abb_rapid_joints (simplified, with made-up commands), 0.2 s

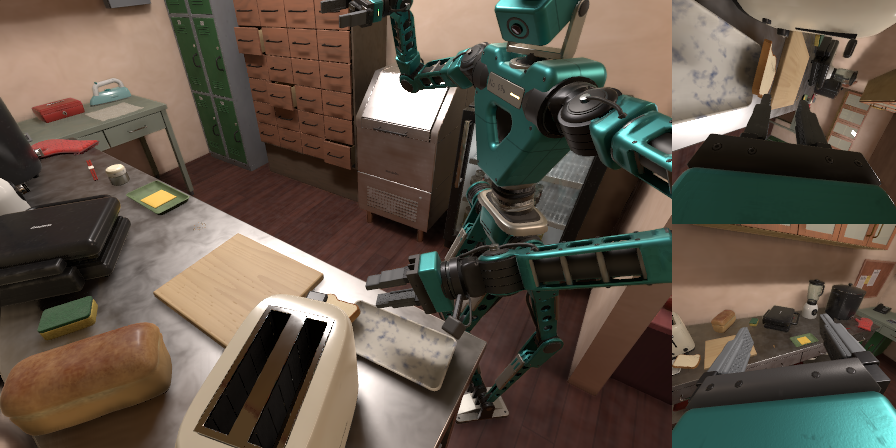R joints 43 63 10 128 -109 67 7, 447 -293 489, 93 36 -7, 37 -89 26, 94. L joints 54 94 -88 122 -39 -12 26, 450 342 109, 85 -32 -41, 38 -16 91, 36. Torso joints 226. Camera 541 773 589, -4 -80 -59, -99 10 -6
T_ROB_R: MoveAbsJ [42.8,62.7,10.3,128.4,-108.7,67.2,7.1], v10, fine, tool0;
T_ROB_R: g_MoveTo 94.0;
T_ROB_L: MoveAbsJ [53.7,93.9,-87.5,122.2,-39.0,-12.4,26.2], v10, fine, tool0;
T_ROB_L: g_MoveTo 36.1;
Set_torso [226.1];

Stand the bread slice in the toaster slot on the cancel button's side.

T_ROB_R: MoveAbsJ [42.9,62.7,10.1,128.4,-108.7,67.2,7.1], v10, fine, tool0;
T_ROB_L: MoveAbsJ [51.8,90.6,-89.7,121.6,-42.0,-18.4,28.8], v150, fine, tool0;
